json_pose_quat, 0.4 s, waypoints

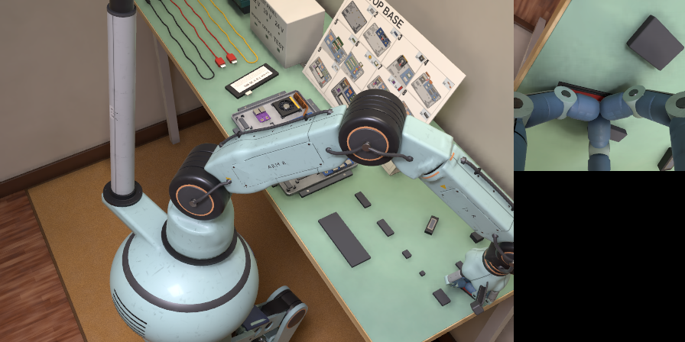R 263 -473 5, 7 23 -97, 13 96 24, 3, tips 0 -9 132, 8 5 132, -8 5 132. Base. Camera -512 -629 1199, 44 45 -78, 71 -70 0
{"arm": {"position": [0.263, -0.473, 0.005], "rotation": [0.026, 0.071, 0.990, 0.119], "gripper": 0.003, "thumb": [0.000, -0.009, 0.132], "index": [0.008, 0.005, 0.132], "middle": [-0.008, 0.005, 0.132]}, "base": [0.000, 0.000, 0.000]}

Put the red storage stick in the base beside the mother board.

{"arm": {"position": [0.268, -0.493, 0.008], "rotation": [0.026, 0.071, 0.990, 0.121], "gripper": 0.005, "thumb": [0.000, -0.012, 0.133], "middle": [-0.009, 0.005, 0.133]}}
